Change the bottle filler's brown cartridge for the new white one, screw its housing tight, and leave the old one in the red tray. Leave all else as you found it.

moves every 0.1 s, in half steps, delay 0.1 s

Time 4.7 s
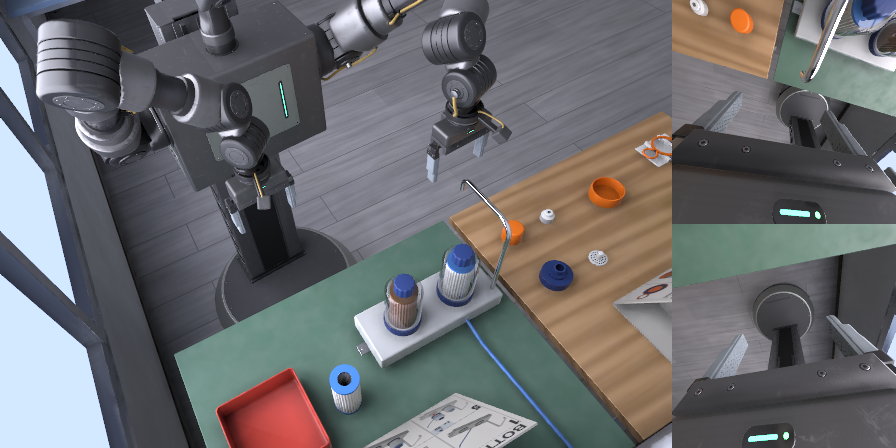C554 R448714413500600500415500448110e408599390 L547703432500600500415500448110e562617491

hold
R500494500 L500494500
R500480500e498482499 L500480500e500482500
R500464500e500464500 L500464500e500464500
R499456502e504454500 L498454499e501454498
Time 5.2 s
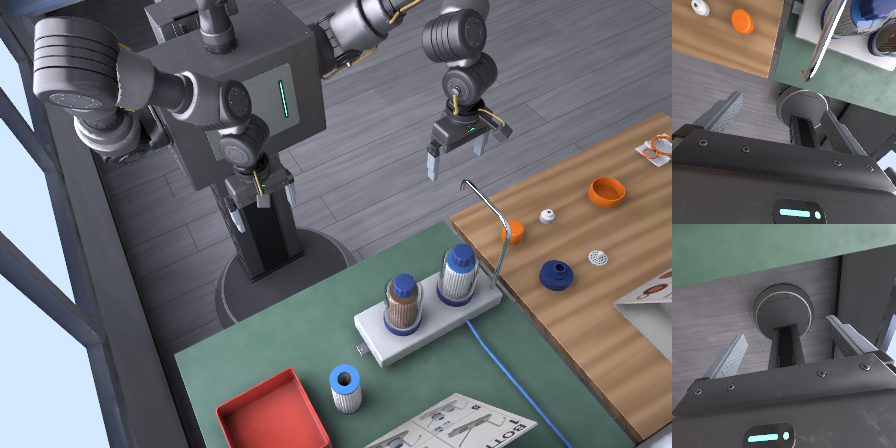C554 R448711413500600500415500448110e407598390 L547700432500600500415500448110e562616491

R497462501e504458500 L499460502e501458498
R498476499e503474499 L500476500e501474498
R500490500
hold
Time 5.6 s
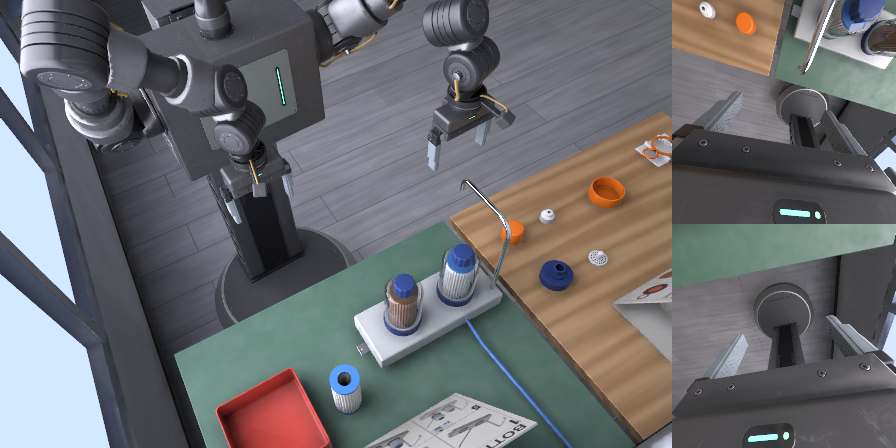C554 R447705413500600500415500448110e408591390 L547694432500600500415500448110e562609491

L500498500
R500498500
hold
B500500502
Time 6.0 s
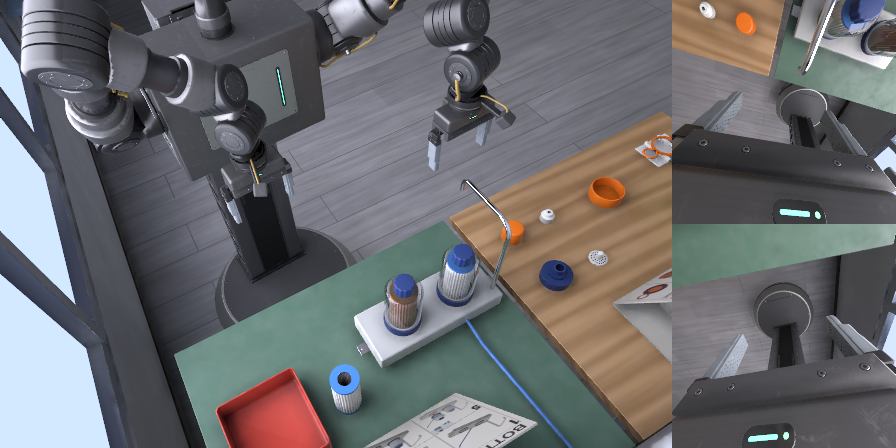C554 R448705414500600500415500448110e408590390 L547694432500600500415500448110e562608491

B500500513
B500500529
L501500503 B500500542
L502500505 B500500542
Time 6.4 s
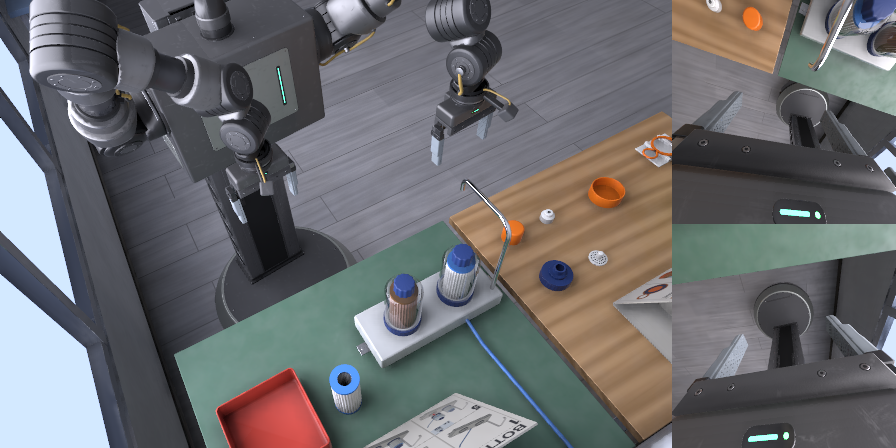C554 R451705414500600500418501443110e411590390 L550694438500600500418500443110e562608496

B500500528
hold
L496500494
hold
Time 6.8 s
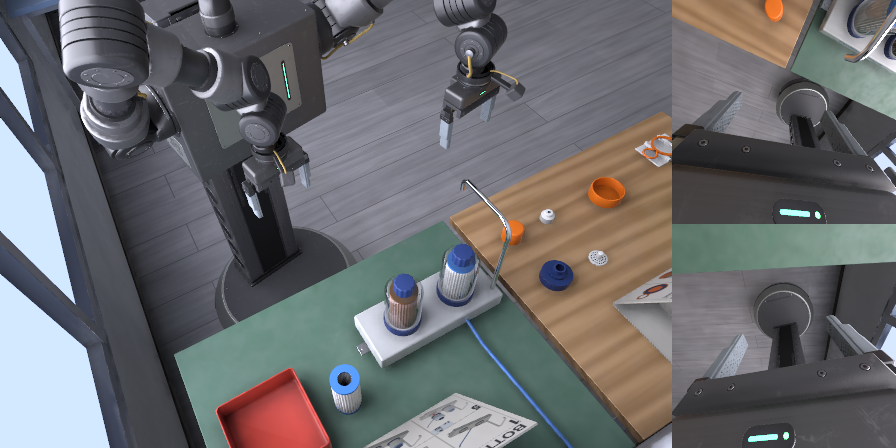C554 R457705417500600500422500438110e420590389 L553694448500600500422500438110e561609508

L499500497
hold
hold
hold
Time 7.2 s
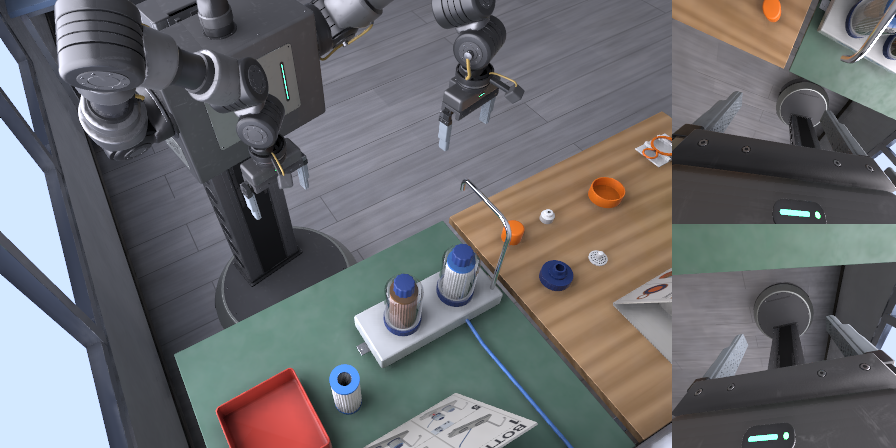C554 R456705417500600500421500438110e419590389 L553694447500600500421500438110e561609507

hold
L514486514496510499460
L534472536492524497460
L557454566485540494460
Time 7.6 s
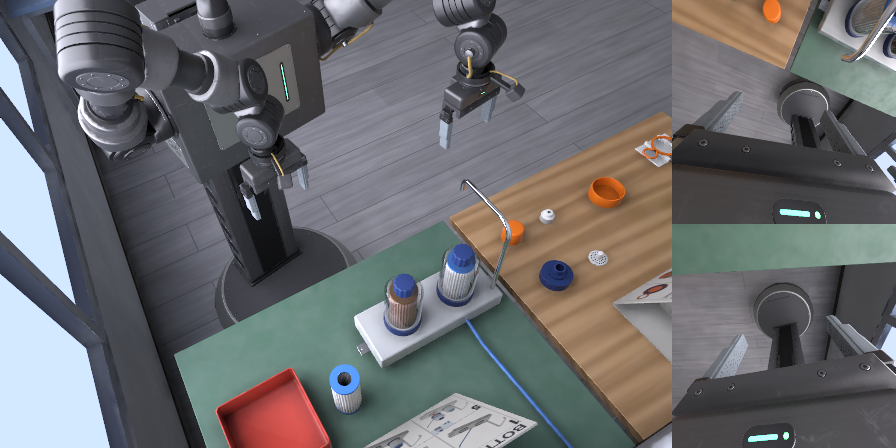C554 R456705416500600500421501438110e419590389 L554692448500600499419500441102e561608508

L570446588479552494468e492504644
L571444603472558496500e480514676
L563452608465562496500e472538688
L544470606454564498500e485600693
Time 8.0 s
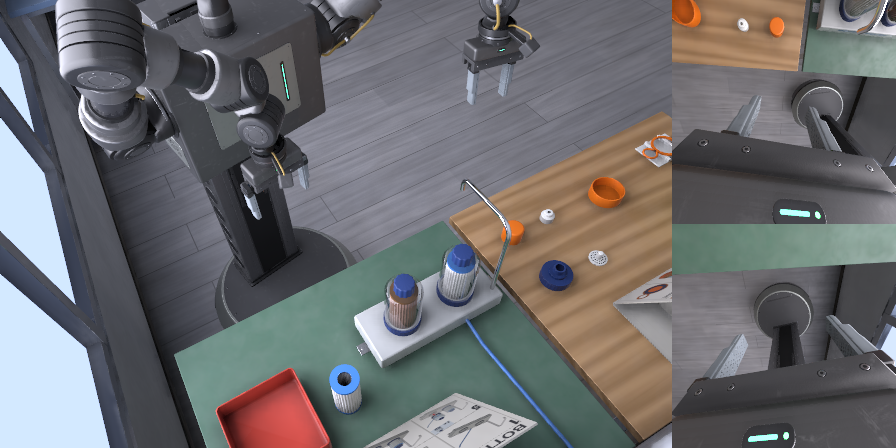C554 R456705417500600500422500438110e420590389 L567683465500599483404495472062e560609534

L529488596446564502500
L515502563454550502500
L506508530471530502500
L499506504487514501500
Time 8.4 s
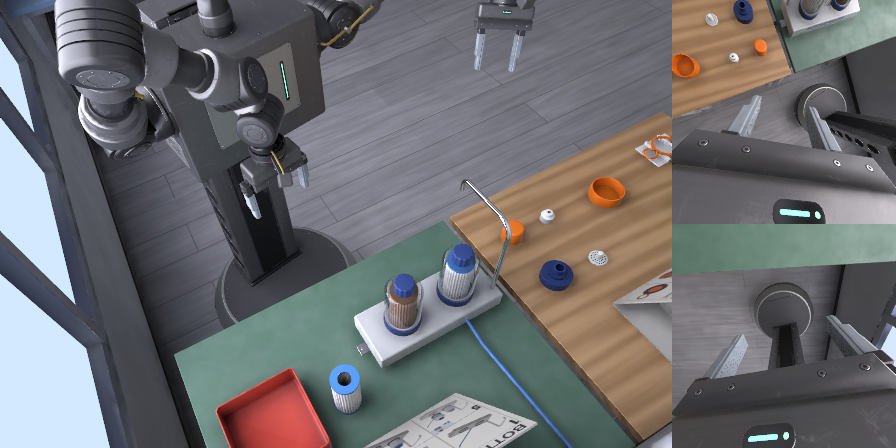C554 R456705418500600500422500438110e419590389 L573680481488588455401493511062e559634566

L492502497491510501500
L492502499489508500500
L496504505489508500500
L500508506489508502500
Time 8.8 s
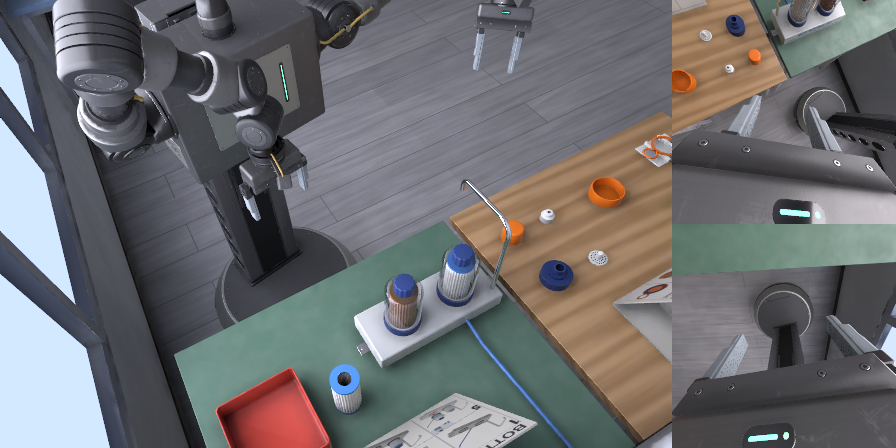C554 R456705416500600500421501438110e419590389 L571681480485585449402493518062e560644569

L500506504489510502500
L497504503489510502500e501538509
L495504502489510500500e498532512
L496502500489510500500e496520511
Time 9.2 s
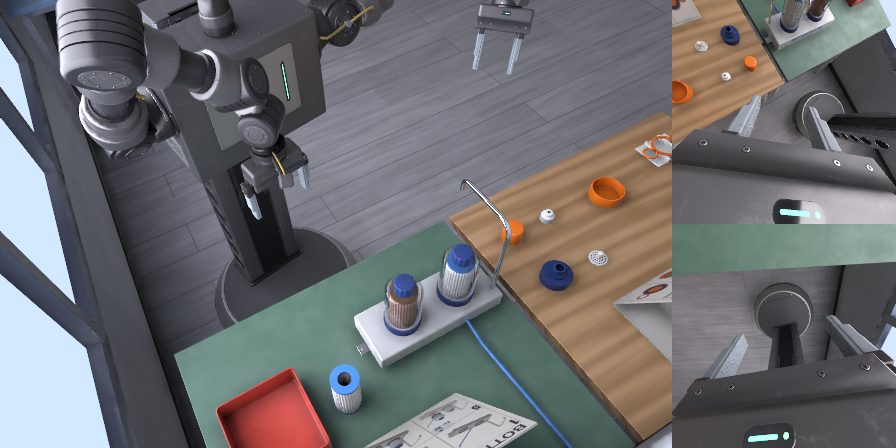C554 R456705417500600500421500438110e419590389 L572682482480580444403494525062e562653570

L496504500489510500500e487502519
L497504501489510502500
L491508495478518501500
L483512483465530498500
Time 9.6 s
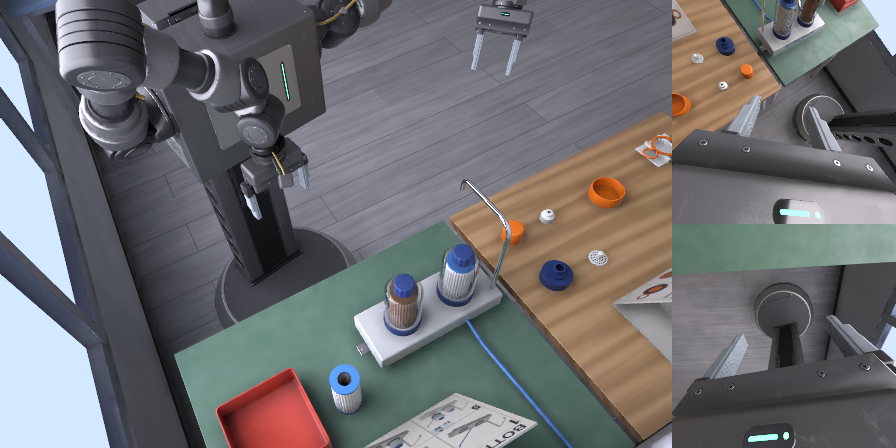C554 R456705417500600500421500438110e419591389 L571683482476576439405495532062e559654574

L475518474453540495500
L471518464444548495500
L460514441431560485500
L447508419420570475500
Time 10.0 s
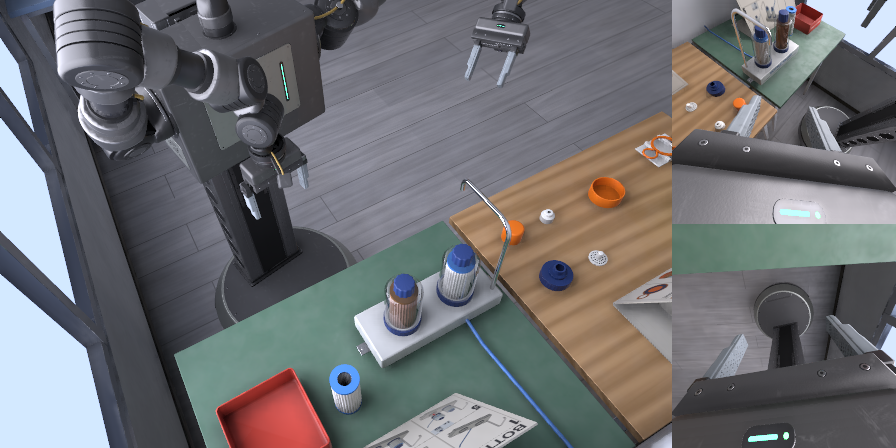C554 R456705417500600500421500438110e419590389 L566686476459556428418512556062e554652580

L432500401411576463500
L427492397411574457500
L420482394411570452500
L416476397412566451500
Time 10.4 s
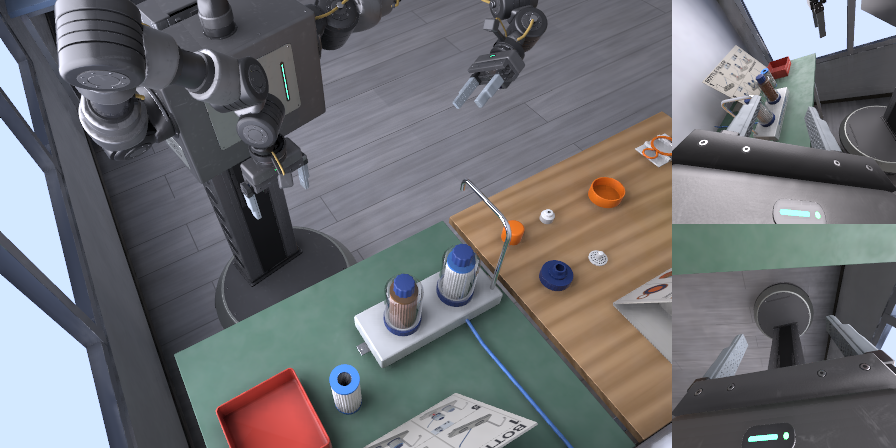C554 R456705417500600500421500438110e419590389 L554686458433528431460564565062e563663569

L409470400411566446500
L405468404413566442500e557536338
L402470408418566440500e546500329
L399474414420568439500e535464323
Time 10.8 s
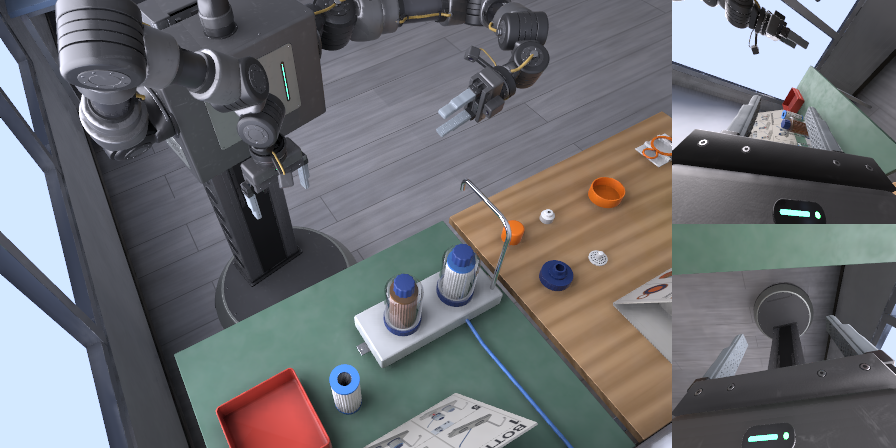C554 R456705417500600500421500438110e419590389 L536680439415521452511597523062e575676543

L401480421423572436500
L408488426429574433500
L418498427437578428500
L435510427445578424500
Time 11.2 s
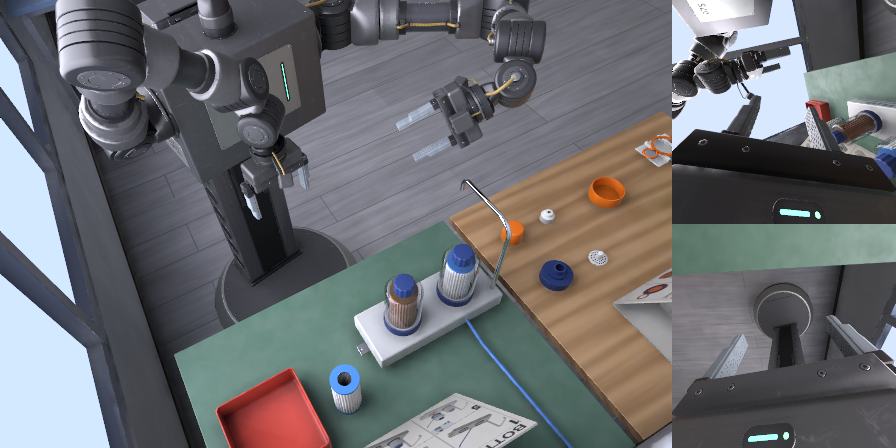C554 R456705417500600500421500438110e419590389 L518677424411542481546580462062e580665508

L459520421454580417500
L483530417461578415500e375308348
L511534412466576417500e347322365
L532536407469574423500e338362385
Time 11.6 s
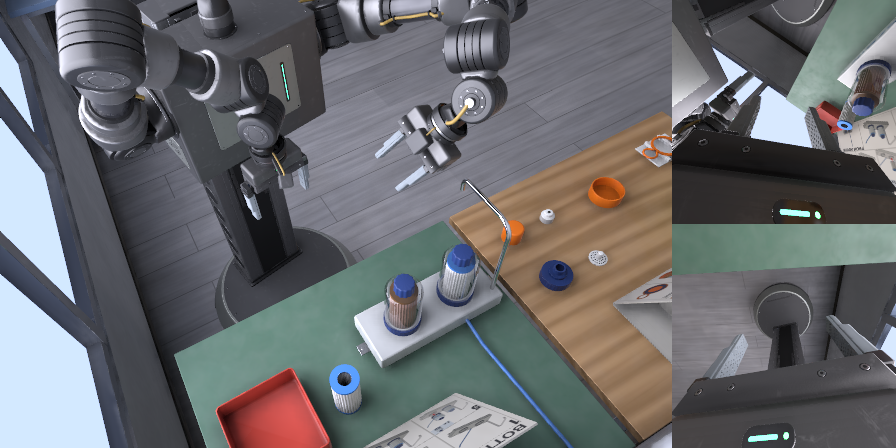C554 R456705417500600500421500438110e419590389 L511682409441580503545536418062e565633475

L540542396470580431500
L539552382470590438500
L524568377474598450500
L504582380478600462500
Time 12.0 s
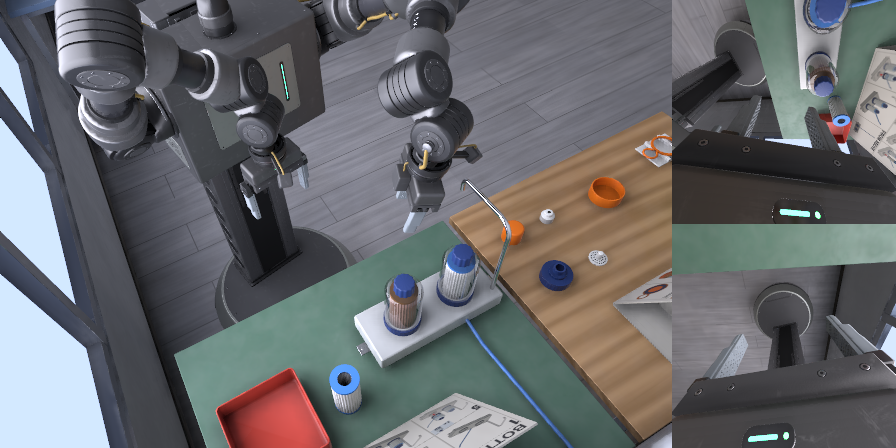C554 R456705417500600500421500438110e419590389 L518690389484599506502506400062e533613452

L486580403487586478500
L481568429489566490500
L487542461494540498500
L493522485
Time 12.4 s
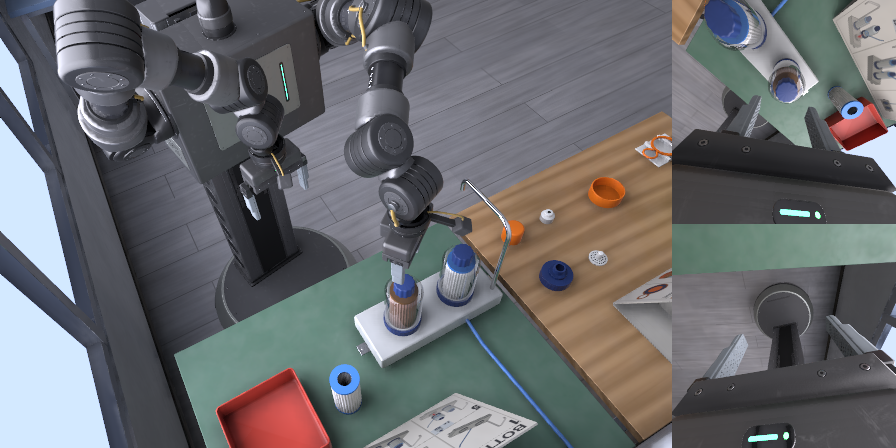C554 R456705417500600500421500438110e419590389 L516703371500600501452501412062e514619437

hold
hold
hold
hold
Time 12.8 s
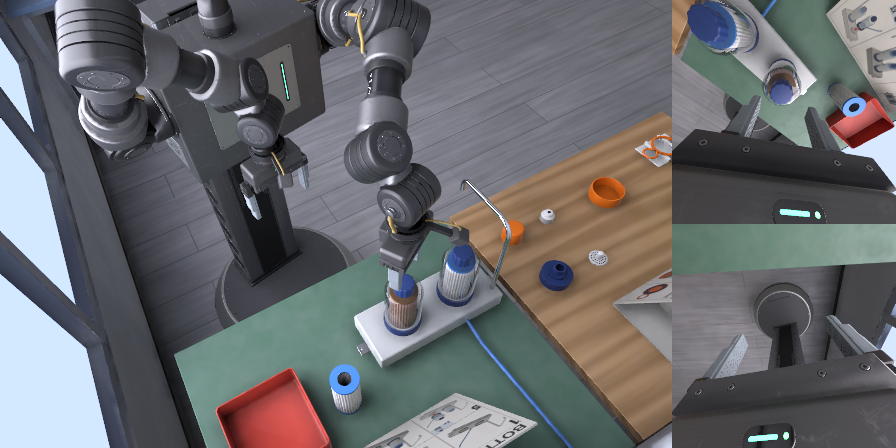C554 R456705417500600500421500438110e419590389 L516704370500600500448500414062e513621436

L499520502500508500494
L500540504500518500500
L502560505500526500500
L503564503498530499500
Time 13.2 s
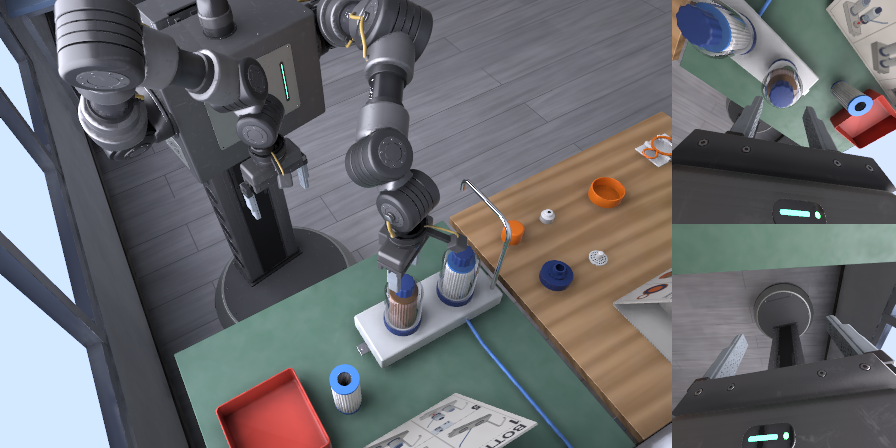C554 R456705417500600500421500438110e419590389 L516709371500600500442500418056e514622435

L501560503500528500500
L499546502500522500500
L499526502500512500500
hold
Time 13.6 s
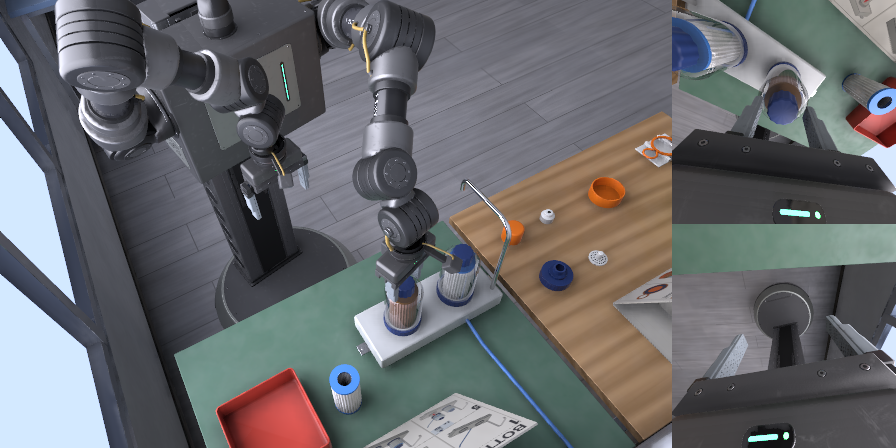C554 R456705417500600500421500438110e419590389 L516720371500600501430501429056e515626434

hold
L500500500500500500460
L500500500500500500460
L500500500500500500460
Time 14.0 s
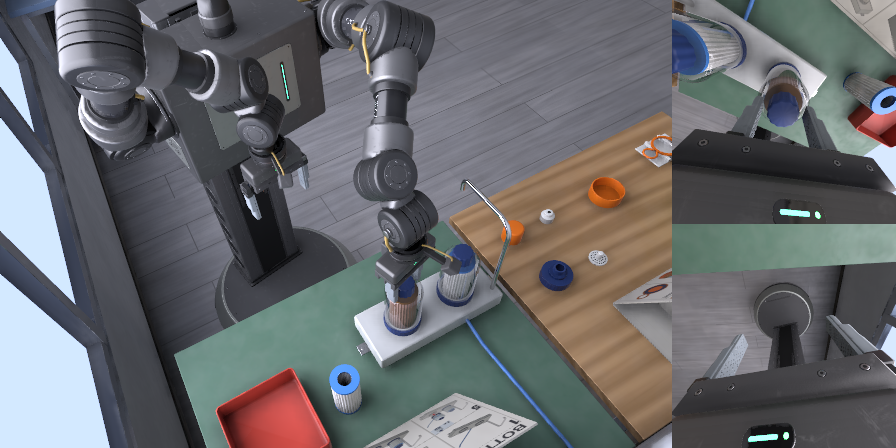C554 R456705417500600500421500438110e419590389 L516720371500600500429500430048e515626434

L500500500500500500460
L498500499499492502500
L499498497499454502500
L499498497500410500500
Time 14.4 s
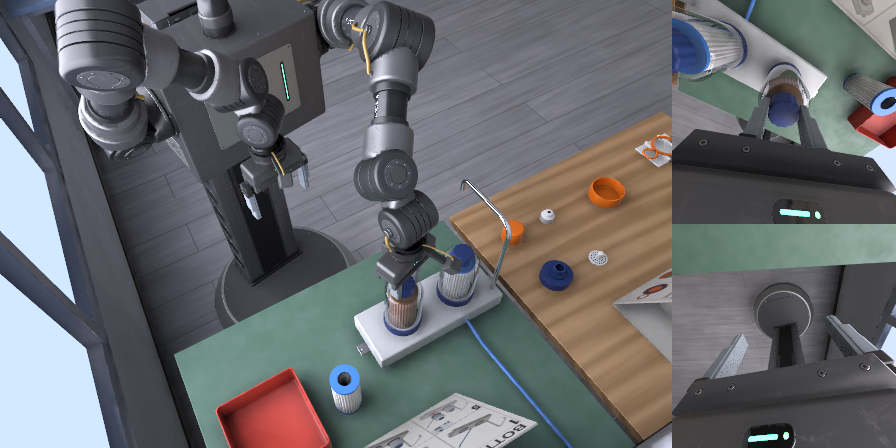C554 R456705417500600500421500438110e419590389 L516720371500600501431500427038e515626434

L499498497498380499500
L499498497498372499500
L499498497498372499500e523532496
L499498497498372499500
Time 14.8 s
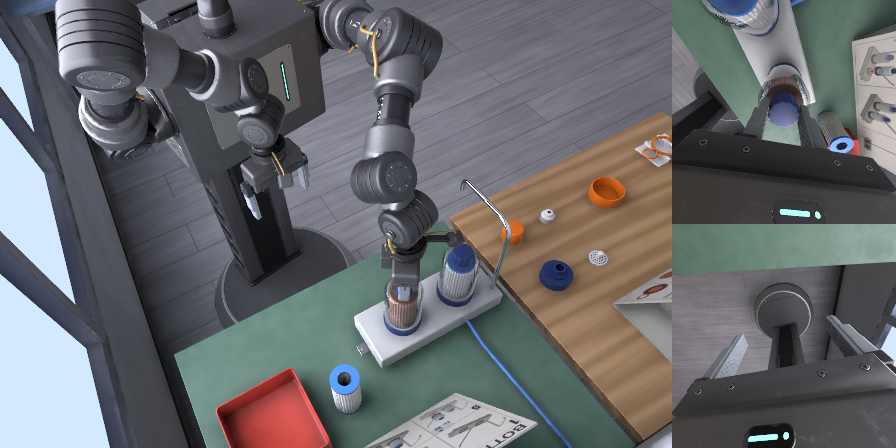C554 R456705417500600500421500438110e419590389 L516720372500600501499501400038e518630434

L499498497498372499500
L499498497497372501500
L499498497497372501500
L499498497498372499500e508510501
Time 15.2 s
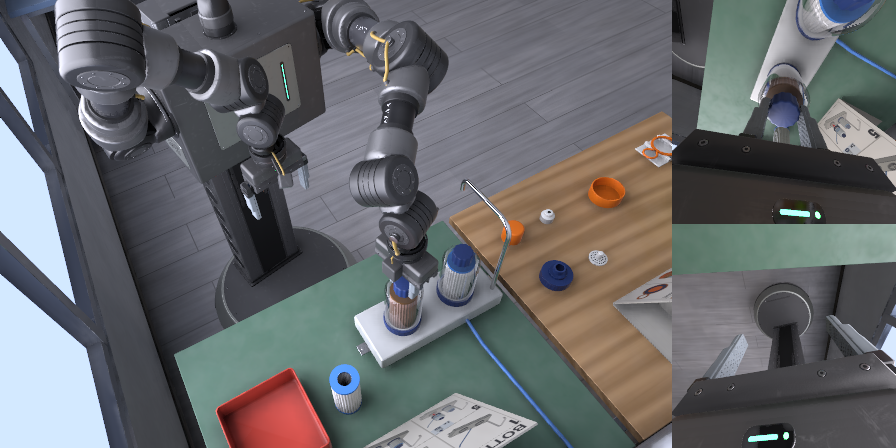C554 R456705417500600500421500438110e419590389 L516720372500600501574501433038e521636432

L499498497498374499500e504502501
L499498497498374499500e502498501
L499498497498374499500e504500501
L499498497498374499500e500496500
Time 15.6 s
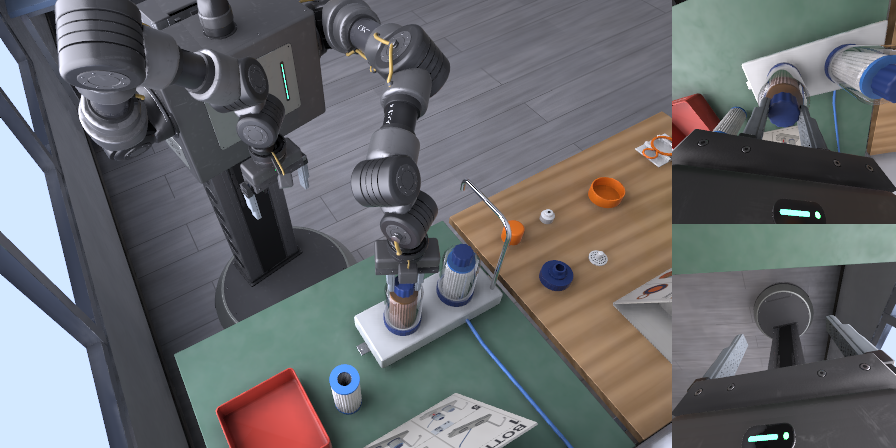C554 R456705417500600500421500438110e419590389 L516720372499600501599501510038e522638432

L499498497499372497500e499496502
L499498497501374498500e496500499
L499498497501374498500e496500499
L499498497501374498500e497498501
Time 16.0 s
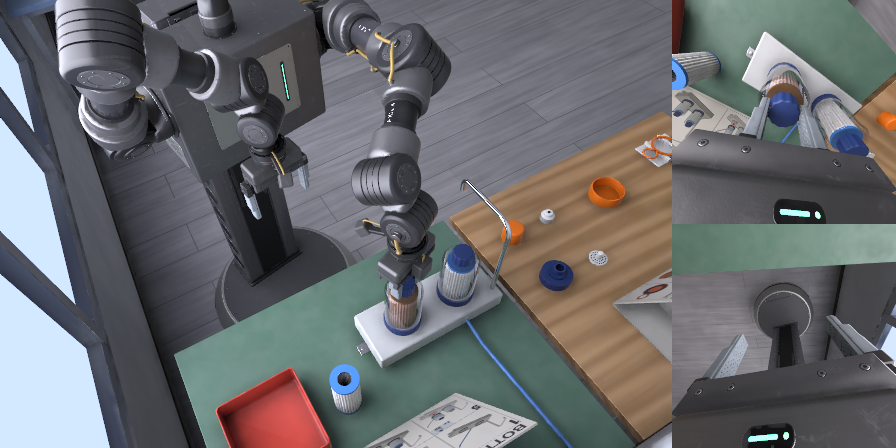C554 R456705417500600500421500438110e419590389 L516720372499600500559500581038e522637432

L499498497501374498500e494498498
L499498497501374498500e494498498
L499498497500374500500e496498499
L499498497502374501500e494496500
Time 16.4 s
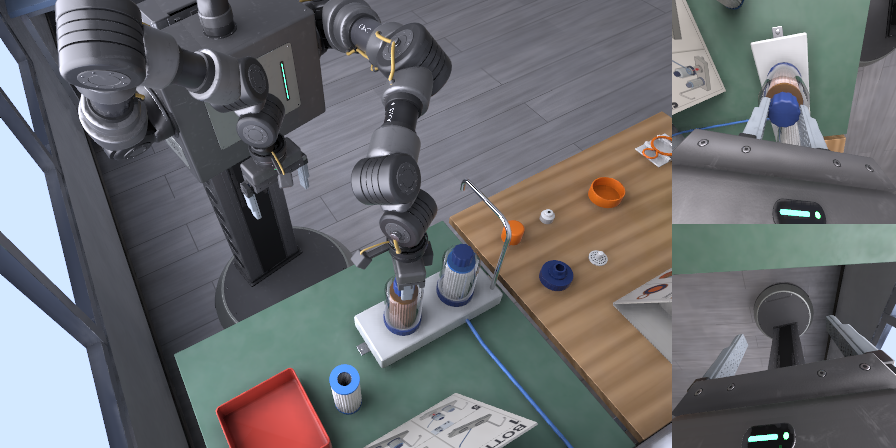C554 R456705417500600500421500438110e420590389 L516720372500600500479500598038e523637433

L499498497502374501500
L499498497502374501500e494502498
L499498497502372501500e494496500
L499498497500374500500e496494500
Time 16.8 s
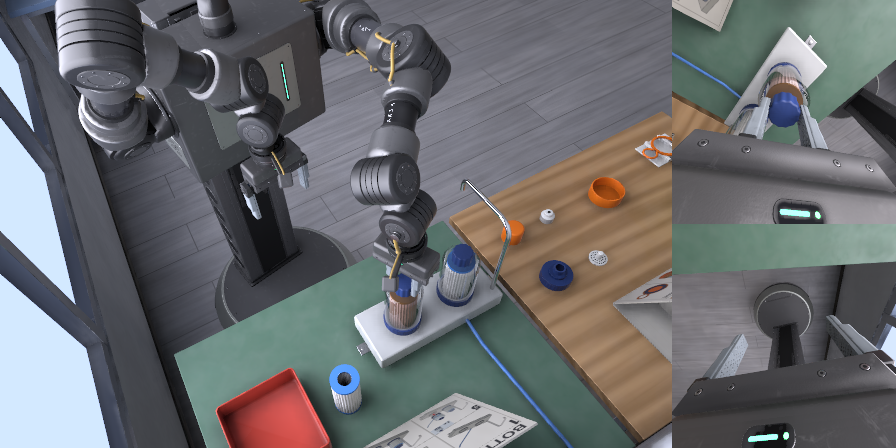C554 R456705417500600500421500438110e419590389 L516720371500600500413500550038e522638432

L499498497500376500500e498500499
L499498497499374502500e501504498
L499498497499374502500
L499498497499376502500e504508500
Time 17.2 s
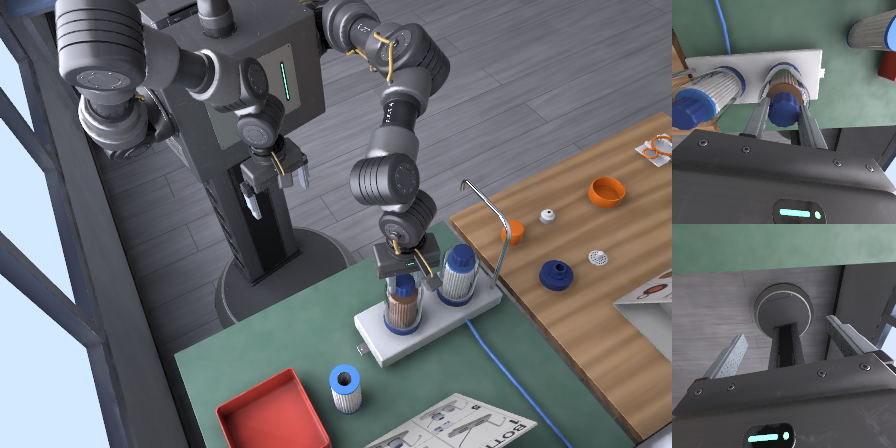C554 R456705417500600500421500438110e419590389 L516719371500600500405500470038e522637432

L499498497499400502500
L499498497500428500511
L499498497500462500500
hold
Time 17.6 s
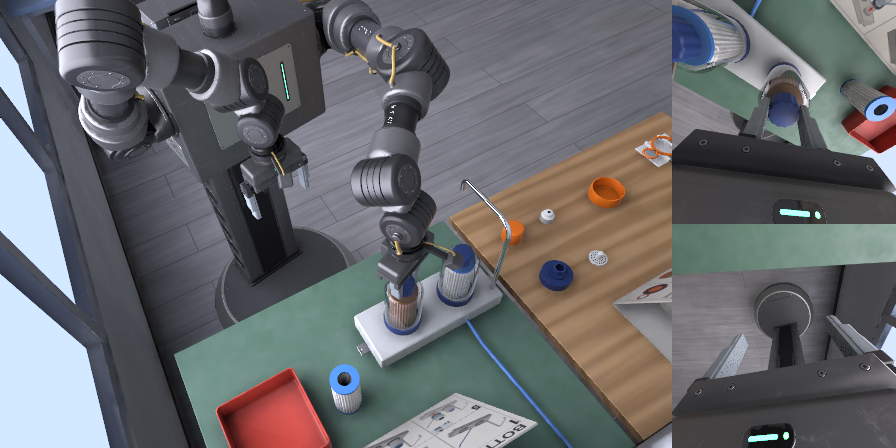C554 R456705417500600500421500438110e419590389 L516719371500600500439500421039e522639432

L498500499500496500500
L497500501500508500500
L499500502500546500500
L502498501500590500500
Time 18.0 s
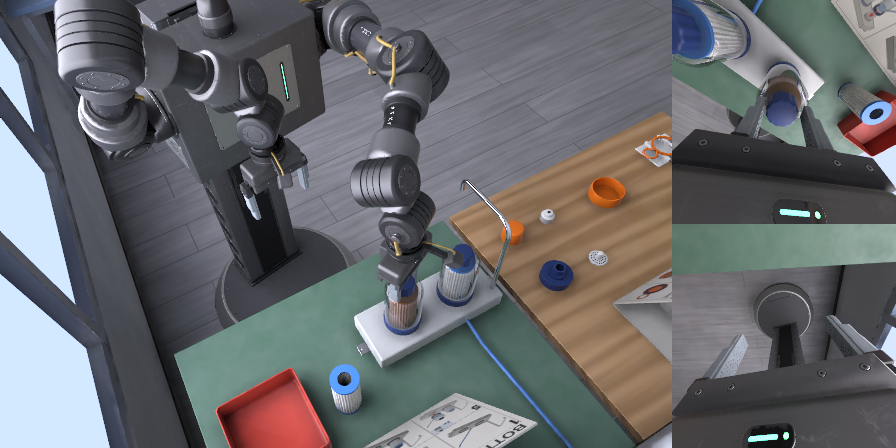C554 R456705417500600500421500438110e419590389 L516719371500600500439500421049e522640432

L500498500500620500500e493470508
L500498500500626500500
L500498500500626500500
L500500500500626500500
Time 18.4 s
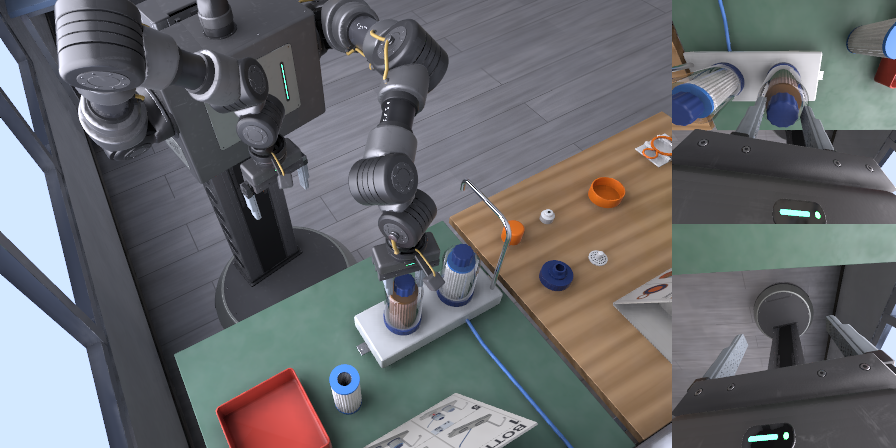C554 R456705417500600500421500438110e419590389 L516719371500600500401500485049e521635433

L499500502500626500500
L499500502500626500500e497490503
L500500500500624500500e502500501
L498500499500626500500e503504499
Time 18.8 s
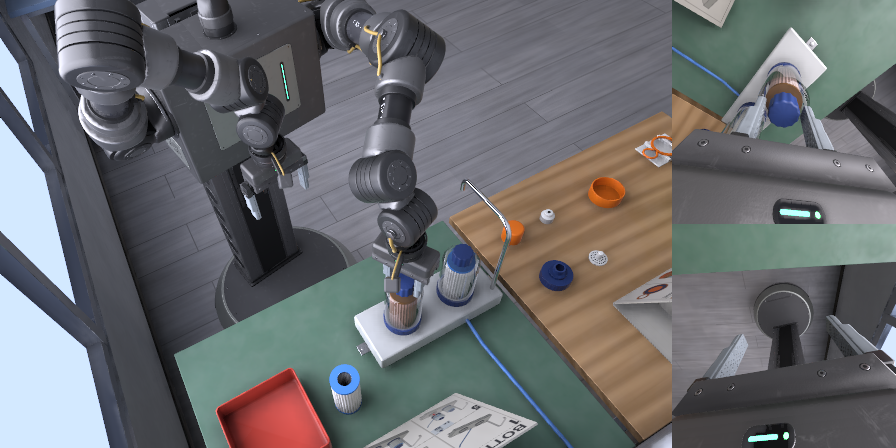C554 R456705417500600500421500438110e419590389 L516719371500600500423500563049e519631433

L500498500500626500500e500500500
L500500500500626500500e500500500
L500500500500626500500e498498499
L500500500500626500500e498498499
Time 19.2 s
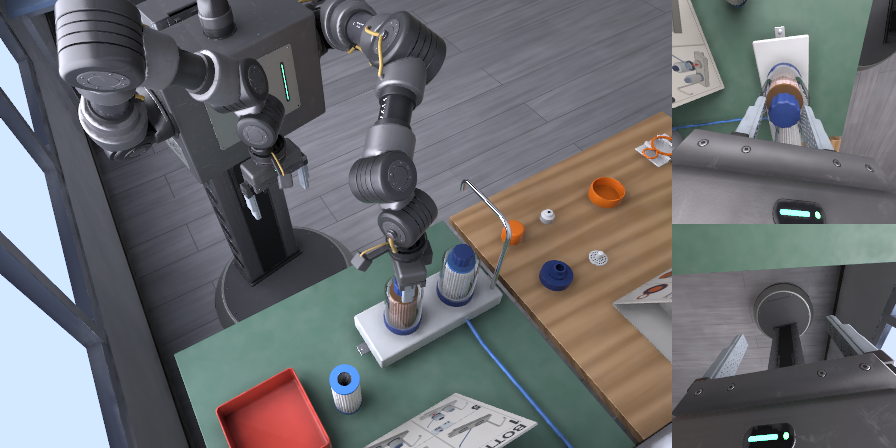C554 R456705417500600500421500438110e419591389 L516719371500600500495500600049e520632433

L500500500500628500500e500500500
L500500500500626500500e500500500
L500498500500626500500e500500500
L500500500500626500500e500500500
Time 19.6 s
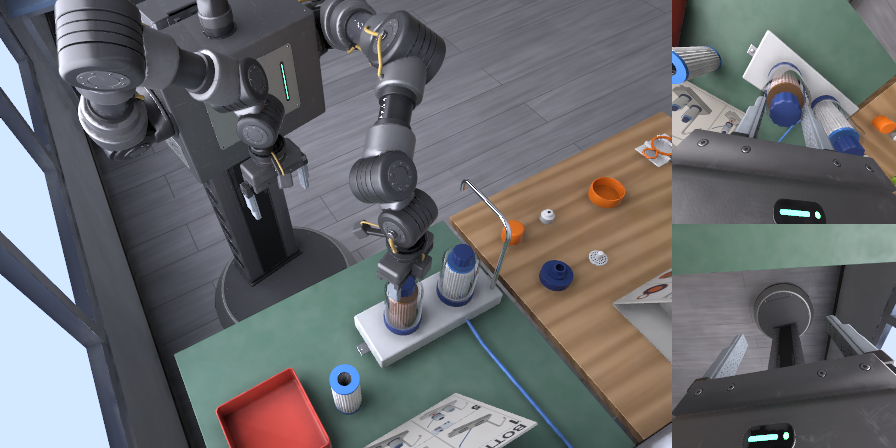C554 R456705417500600500421500438110e420590389 L516719371500600500570500571049e520631433

L500498500500626500500e500500500
L500500500500626500500e502502501
L500500500500628500500e502502501
L500500500500626500500e499498502
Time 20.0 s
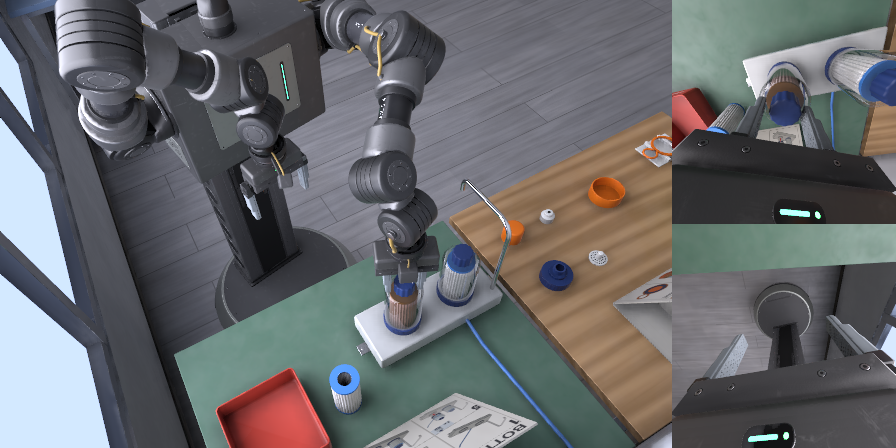C554 R456705417500600500421500438110e420590389 L516719371500600500600500495049e519631433

L500500500500626500500e499498502
L499500502500626500500e498498499
L500498500500626500500e500498500
L500500500500626500500e502500501
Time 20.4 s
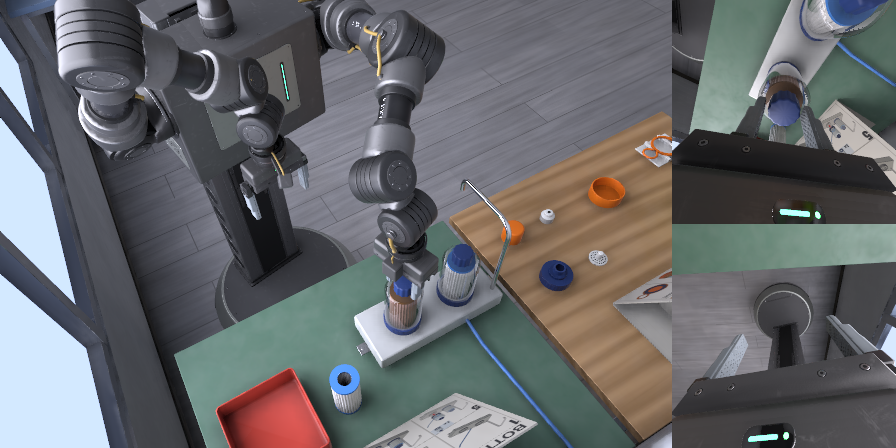C554 R456705417500600500421500438110e419590389 L516719371500600500563500422049e519631433

L500500500500626500500
L500500500500626500500
L499498502500626500500
L499500502500622500500
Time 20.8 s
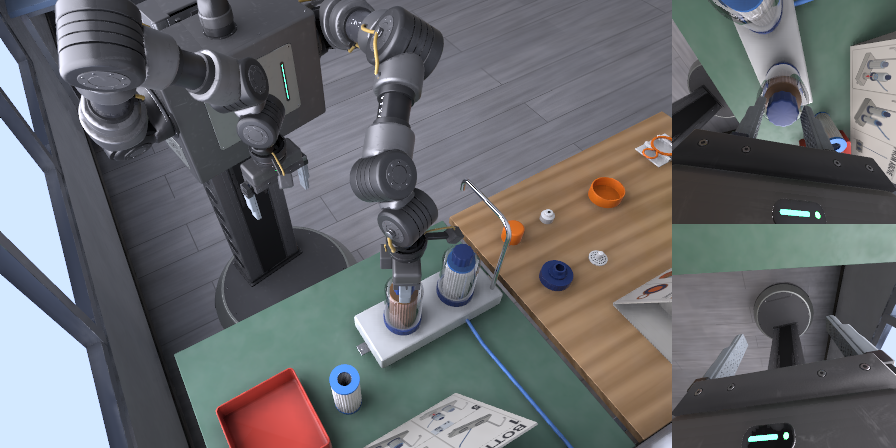C554 R456705417500600500421500438110e419590389 L516719371500600500485500401049e518629434

L500500500500600500500
L500500500500570500500
L500498500500538500500
L501500503502516501500
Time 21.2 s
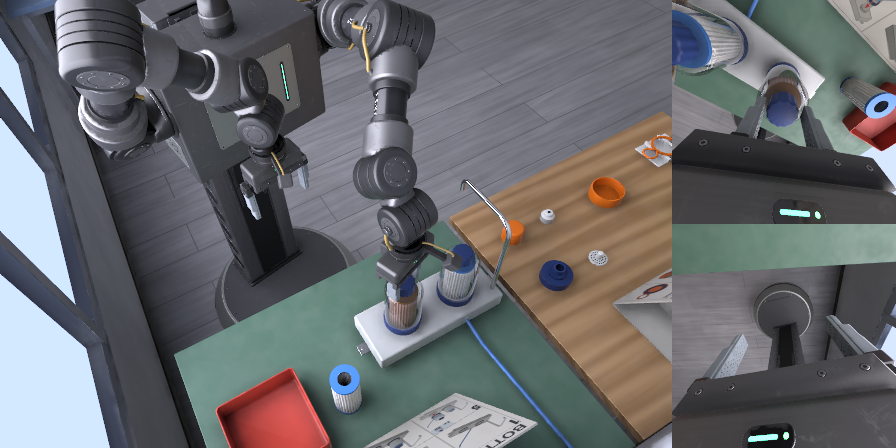C554 R456705417500600500421500438110e419590389 L516719371500600500431500427049e515625434

hold
L500500500500500500460
L500498500498498499460
L500498500500498500460
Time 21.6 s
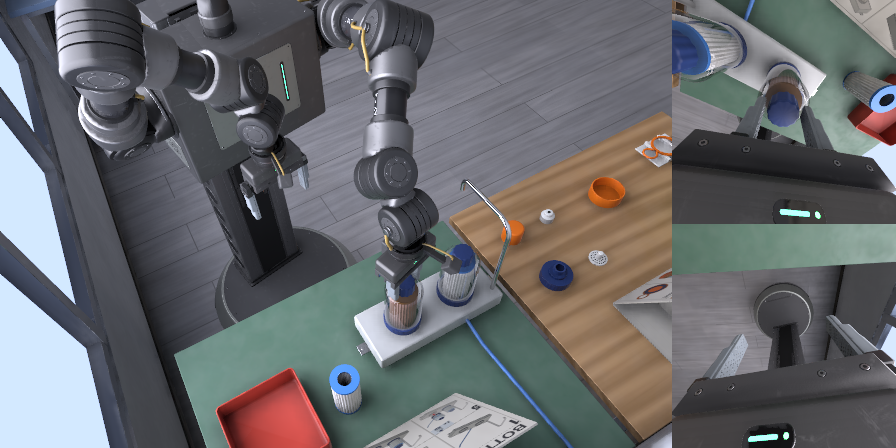C554 R456705417500600500421500438110e419590389 L516719371500600500429500430049e515625434

hold
L498500499500500500461
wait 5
L499500497500454500500
L499500497500408500500
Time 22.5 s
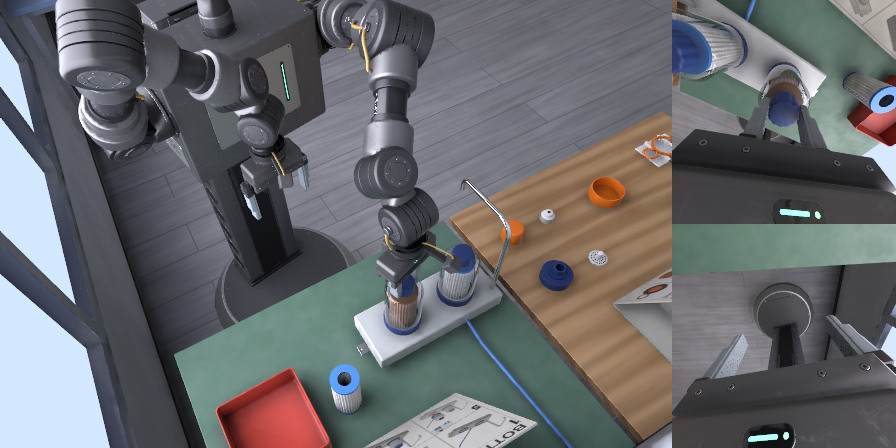C554 R456705417500600500421500438110e419590389 L516719372500600500429500430038e515625434

L499500497500378500500
L499500497500372500500e525532496
L499500497500372500500
L499500497500372500500
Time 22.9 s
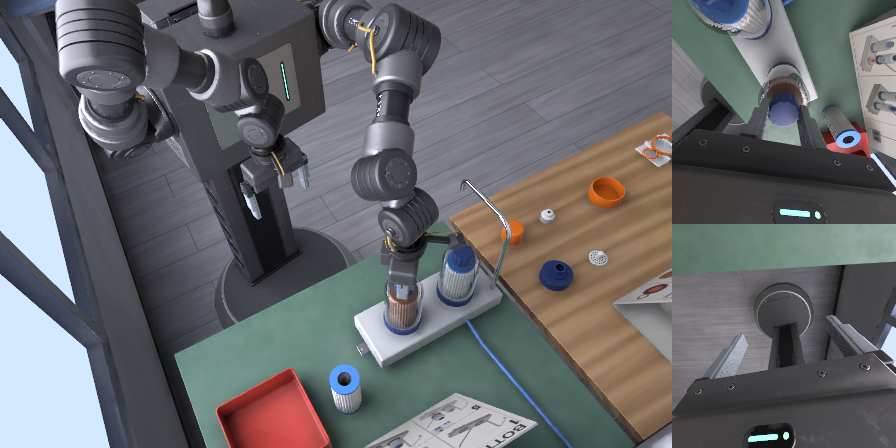C554 R456705417500600500421500438110e419590389 L516719372500600500489500401038e518629434

L498498499500372500500
L498498499500372500500
L498498499498372499500
L498498499498372499500e509514499
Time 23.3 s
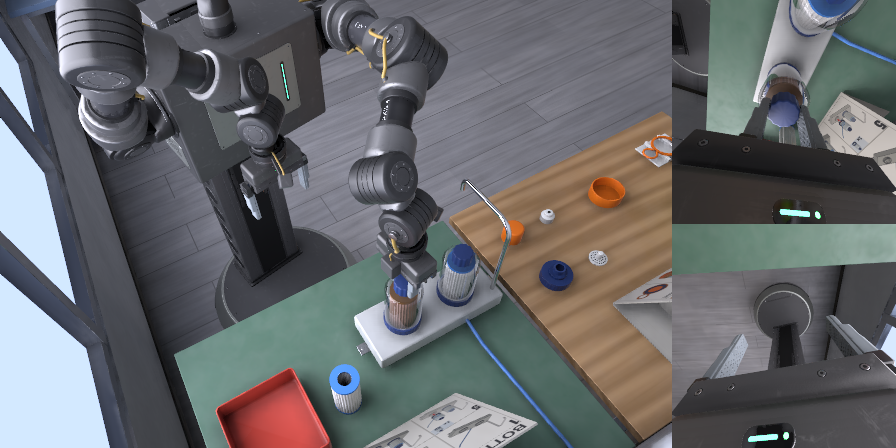C554 R456705417500600500421500438110e420590389 L516719372500600501567500426038e521635433

L498498499498372499500e506504502
L498498499498372499500e503498503
L499498497498374499500e501496503
L498498499498372499500e502498501
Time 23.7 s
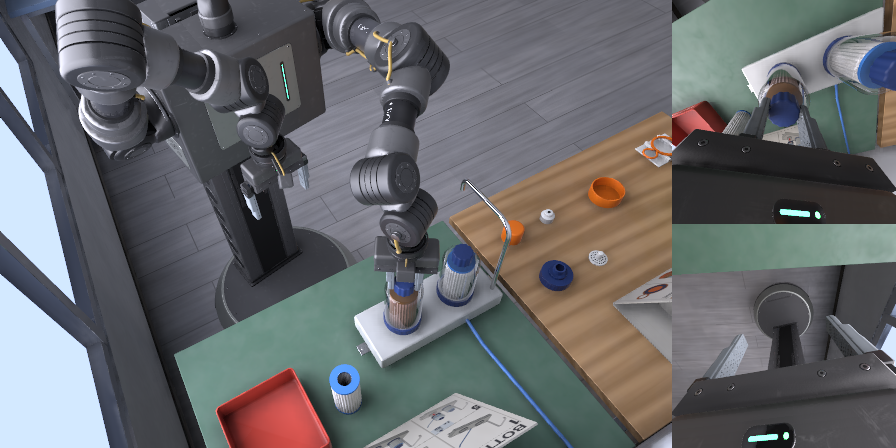C554 R456705417500600500421500438110e419590389 L516719372500600501600500499038e522637432

L498498499498374499500e503500499
L498498499500374500500e500498500
L498498499500374500500e497498497
L498498499501372498500e496500499
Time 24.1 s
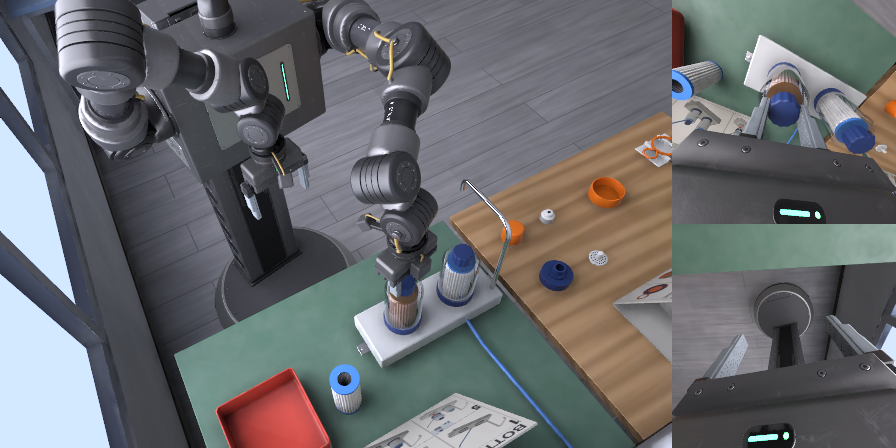C554 R456705417500600500421500438110e419590389 L516719372499600500568500574038e522636433

L498498499501372498500e498500499
L500498500501374498500e496494500
L498498499500374500500e496496499
L498498499500374500500e497502497
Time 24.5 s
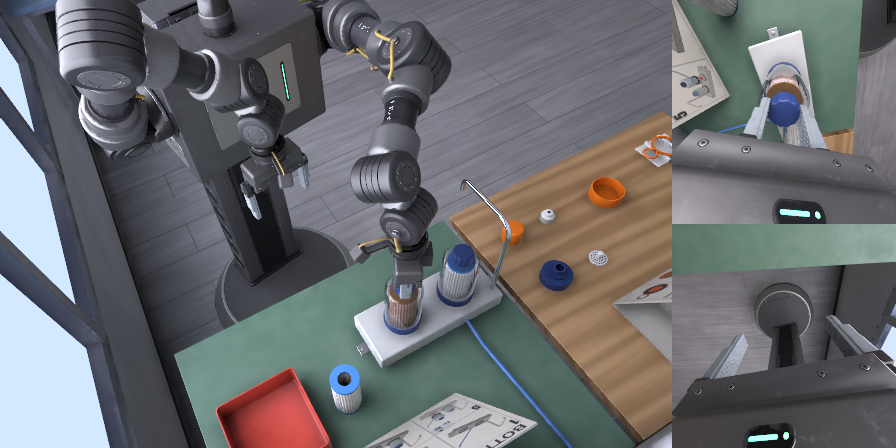C554 R456705417500600500421500438110e420590389 L516718372500600500490500600038e522636433

L498498499500372500500e497502497
L498498499500372500500e497502497
L498498499500372500500e496498499
L498498499500374500500e496498499
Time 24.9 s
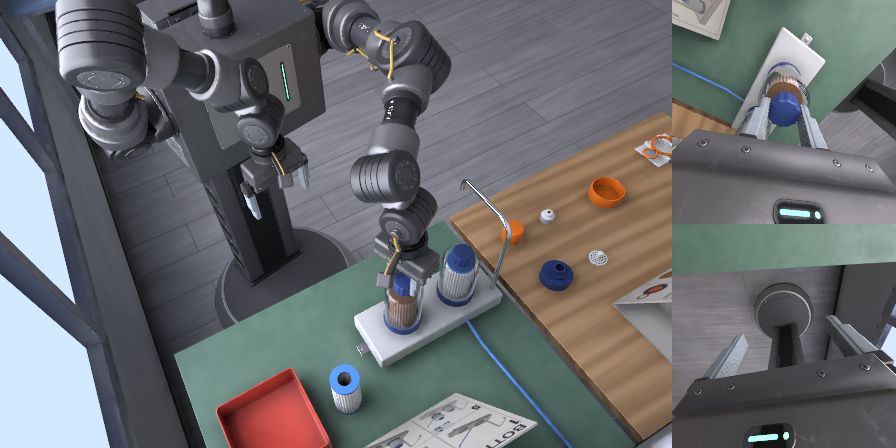C554 R456705417500600500421500438110e419590389 L516718372500600500419500559038e522636433

L498498499500374500500e496496499
L498498499500374500500e497502497
L498498499500374500500
L498498499500378500500e501510498
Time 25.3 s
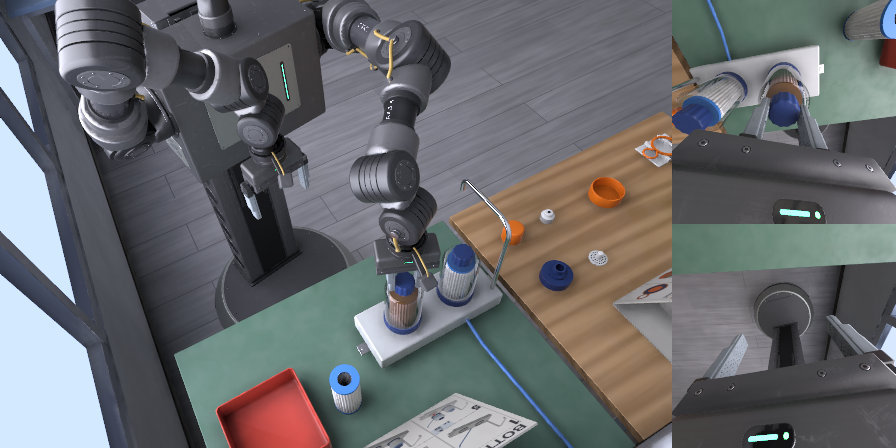C554 R456705417500600500421500438110e419590389 L516718372500600500402500480038e522636433

L498498499500400500500
L498498499500428500512
L498498499500462500500
L500500500500484500500
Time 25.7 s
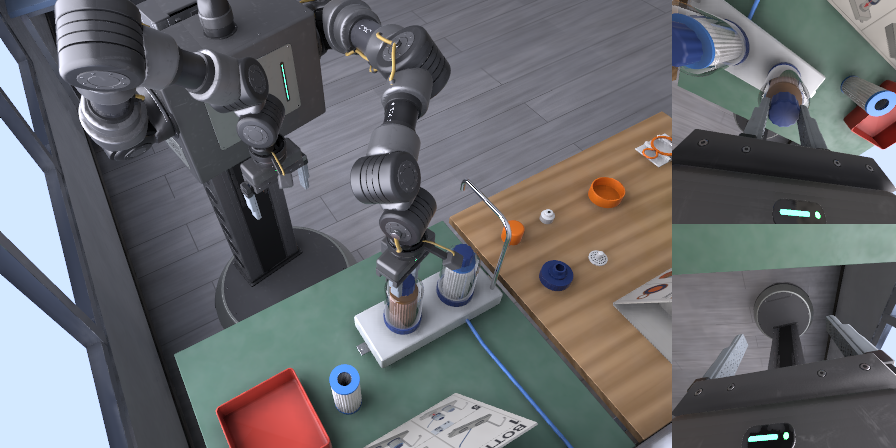C554 R456705417500600500421500438110e419590389 L516718371500600500436500423042e522638432

hold
L502500501500508500500
L500500500500548500500
L500500500500590500500e494478504
